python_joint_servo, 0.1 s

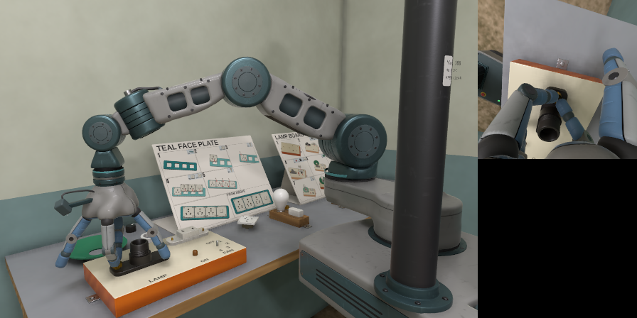R joints 0 -73 55 60 1 65 88, 371 490 72, 1 0 -100, 97 -26 0, 2, tips 0 -11 154, 104 0 153, 0 10 154, -100 0 154. Torso joints 589. Base. Camera -325 524 374, 90 -41 -15, -42 -91 -2
arm.servo_j([-0.006, -1.279, 0.959, 1.052, 0.010, 1.128, 1.535])
arm.gripper.move(0.002)
arm.move_thumb(0.000, -0.011, 0.154)
arm.move_index(0.104, 0.000, 0.153)
arm.move_middle(0.000, 0.010, 0.154)
arm.move_ring(-0.100, 0.000, 0.154)
torso.move(0.589)
base.move(0.000, 0.000, 0.000)

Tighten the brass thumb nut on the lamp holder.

arm.servo_j([-0.006, -1.280, 0.955, 1.055, 0.010, 1.128, 1.527])
arm.gripper.move(0.000)
arm.move_thumb(0.000, 0.005, 0.145)
arm.move_index(0.100, 0.000, 0.155)
arm.move_middle(0.000, -0.016, 0.135)
arm.move_ring(-0.098, 0.000, 0.156)
base.move(0.000, 0.000, 0.001)
